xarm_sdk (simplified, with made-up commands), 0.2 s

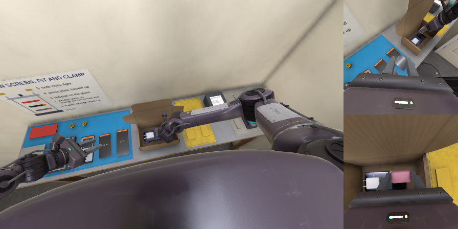R 427 -33 64, 50 0 -87, 1 -100 1, 55. L 352 286 209, 47 -55 -69, -76 -65 0, 30. Base. Head -11 61. Camera 118 -10 795, 47 -10 -88, -20 -98 0
right.set_servo_cartesian([427.0, -32.6, 64.0, 179.6, -29.8, 0.6])
right.set_gripper_position(428)
left.set_servo_cartesian([351.6, 285.5, 208.7, 179.8, -46.1, -49.5])
left.set_gripper_position(234)
base.move(0.0, 0.0, 0.0)
head.move(-11.4, 61.3)

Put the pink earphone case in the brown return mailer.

right.set_servo_cartesian([426.6, -33.5, 37.3, 179.8, -29.9, 0.6])
right.set_gripper_position(398)
left.set_servo_cartesian([351.6, 285.4, 208.8, 179.9, -46.1, -49.6])
base.move(-0.1, 0.1, 0.0)
head.move(-11.4, 61.2)
